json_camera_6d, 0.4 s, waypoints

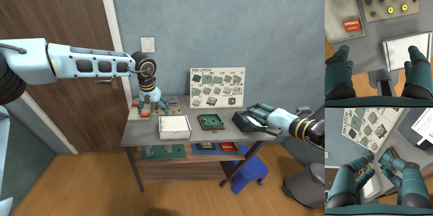R 344 27 433, -26 -20 95, 50 81 30, 16, tips 19 -16 131, 19 16 131, -19 16 132, -19 -16 131. L -39 9 506, 10 65 75, 98 4 -17, 112, tips 18 65 132, 19 -66 131, -19 -66 131, -19 66 131. Base. Camera 429, 0 -80 -61
{"right": {"position": [0.344, 0.027, 0.433], "rotation": [0.830, -0.546, 0.111, 0.495, 0.814, 0.302], "gripper": 0.016, "thumb": [0.019, -0.016, 0.131], "index": [0.019, 0.016, 0.131], "middle": [-0.019, 0.016, 0.132], "ring": [-0.019, -0.016, 0.131]}, "left": {"position": [-0.039, 0.009, 0.506], "rotation": [0.145, -0.759, 0.635, 0.984, 0.044, -0.172], "gripper": 0.112, "thumb": [0.018, 0.065, 0.132], "index": [0.019, -0.066, 0.131], "middle": [-0.019, -0.066, 0.131], "ring": [-0.019, 0.066, 0.131]}, "base": [0.000, 0.000, 0.000]}

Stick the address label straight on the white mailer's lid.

{"right": {"position": [0.446, 0.051, 0.424], "rotation": [0.996, -0.073, 0.041, 0.063, 0.978, 0.199], "gripper": 0.017, "thumb": [0.019, -0.016, 0.131], "index": [0.019, 0.016, 0.131], "middle": [-0.019, 0.016, 0.131], "ring": [-0.019, -0.016, 0.132]}, "left": {"position": [-0.039, 0.004, 0.509], "rotation": [-0.049, -0.713, 0.699, 0.999, -0.033, 0.037], "gripper": 0.111, "thumb": [0.018, 0.065, 0.132], "index": [0.019, -0.066, 0.131], "middle": [-0.019, -0.065, 0.131], "ring": [-0.019, 0.066, 0.131]}, "base": [0.000, 0.000, 0.000]}
